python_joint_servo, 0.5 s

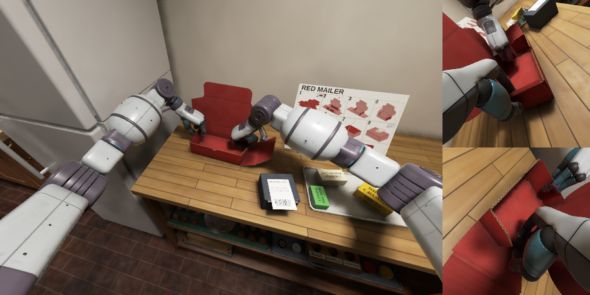R joints 78 38 -62 95 59 -71 -29, 775 -138 28, 21 -33 -92, 33 91 -26, 0, tips 25 44 133, 29 65 135, 9 56 78. L joints 79 22 -43 64 85 -86 -77, 836 95 51, 9 -7 -99, 19 98 -5, 0, tips 23 -49 152, 25 -73 153, 9 -56 79. Torso joints 486. Base. Head -2 44. Camera 194 -2 593, 71 -2 -70, -3 -100 0
right.servo_j([1.369, 0.668, -1.077, 1.659, 1.032, -1.232, -0.500])
right.gripper.move(0.000)
right.move_thumb(0.025, 0.044, 0.133)
right.move_index(0.029, 0.065, 0.135)
right.move_middle(0.009, 0.056, 0.078)
left.servo_j([1.375, 0.393, -0.747, 1.114, 1.486, -1.506, -1.335])
left.gripper.move(0.000)
left.move_thumb(0.023, -0.049, 0.152)
left.move_index(0.025, -0.073, 0.153)
left.move_middle(0.009, -0.056, 0.079)
torso.move(0.486)
base.move(0.000, 0.000, 0.000)
head.move(-0.029, 0.776)

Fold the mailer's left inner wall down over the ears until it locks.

right.servo_j([1.370, 0.666, -1.082, 1.657, 1.026, -1.236, -0.502])
right.move_thumb(0.030, 0.059, 0.126)
right.move_index(0.030, 0.052, 0.127)
right.move_middle(0.009, 0.055, 0.079)
left.servo_j([1.386, 0.398, -0.788, 1.162, 1.417, -1.498, -1.293])
left.move_thumb(0.027, -0.070, 0.144)
left.move_index(0.028, -0.054, 0.146)
